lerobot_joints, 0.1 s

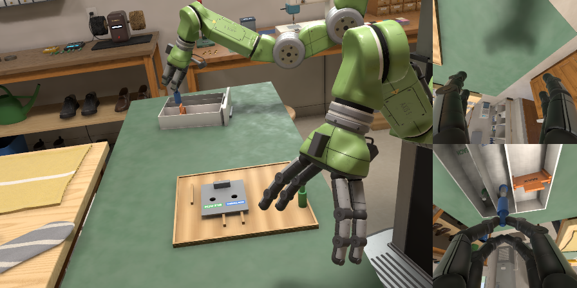R joints 29 12 44 65 138 111 60, 593 -509 123, 38 -32 -87, 60 80 -3, 6, tips 18 -14 146, 18 8 146, -18 4 146, -18 -6 146. L joints 23 13 34 90 134 136 32, 593 388 170, 48 12 -87, -23 97 0, 126, tips 18 74 147, 18 -74 147, -18 -75 147, -18 74 147. Torso joints 690. Base. Camera 817 782 551, -23 -86 -46, -94 33 -13
{"right_j1.pos": 29.1, "right_j2.pos": 11.8, "right_j3.pos": 44.1, "right_j4.pos": 64.9, "right_j5.pos": 138.4, "right_j6.pos": 111.4, "right_j7.pos": 59.9, "right_grip.pos": 4, "right_thumb_x.pos": 18.2, "right_thumb_y.pos": -14.0, "right_thumb_z.pos": 146.0, "right_index_x.pos": 18.4, "right_index_y.pos": 7.6, "right_index_z.pos": 146.1, "right_middle_x.pos": -18.4, "right_middle_y.pos": 3.7, "right_middle_z.pos": 145.9, "right_ring_x.pos": -18.4, "right_ring_y.pos": -6.1, "right_ring_z.pos": 145.6, "left_j1.pos": 22.6, "left_j2.pos": 12.8, "left_j3.pos": 33.5, "left_j4.pos": 90.0, "left_j5.pos": 133.9, "left_j6.pos": 135.7, "left_j7.pos": 32.4, "left_grip.pos": 100, "left_thumb_x.pos": 18.5, "left_thumb_y.pos": 74.0, "left_thumb_z.pos": 147.0, "left_index_x.pos": 18.4, "left_index_y.pos": -74.5, "left_index_z.pos": 146.8, "left_middle_x.pos": -18.4, "left_middle_y.pos": -74.5, "left_middle_z.pos": 147.0, "left_ring_x.pos": -18.4, "left_ring_y.pos": 74.0, "left_ring_z.pos": 146.9, "t1.pos": 690.4, "forward.pos": 0.0, "left.pos": 0.0, "turn_left.pos": 0.0}

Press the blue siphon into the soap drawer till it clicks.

{"right_j1.pos": 29.3, "right_j2.pos": 12.1, "right_j3.pos": 43.6, "right_j4.pos": 64.7, "right_j5.pos": 138.7, "right_j6.pos": 111.4, "right_j7.pos": 61.2, "right_grip.pos": 0, "right_thumb_x.pos": 18.3, "right_thumb_y.pos": 6.0, "right_thumb_z.pos": 135.9, "right_index_x.pos": 18.4, "right_index_y.pos": -19.5, "right_index_z.pos": 130.2, "right_middle_x.pos": -18.4, "right_middle_y.pos": -24.5, "right_middle_z.pos": 127.4, "right_ring_x.pos": -18.4, "right_ring_y.pos": 20.1, "right_ring_z.pos": 129.2, "left_j1.pos": 22.6, "left_j2.pos": 12.9, "left_j3.pos": 33.6, "left_j4.pos": 90.0, "left_j5.pos": 133.8, "left_j6.pos": 135.8, "left_j7.pos": 32.4, "left_grip.pos": 100, "left_thumb_x.pos": 18.5, "left_thumb_y.pos": 73.9, "left_thumb_z.pos": 147.0, "left_index_x.pos": 18.4, "left_index_y.pos": -74.4, "left_index_z.pos": 146.8, "left_middle_x.pos": -18.4, "left_middle_y.pos": -74.4, "left_middle_z.pos": 147.0, "left_ring_x.pos": -18.4, "left_ring_y.pos": 74.0, "left_ring_z.pos": 147.0, "t1.pos": 690.3, "forward.pos": -0.1, "left.pos": 0.0, "turn_left.pos": 0.0}
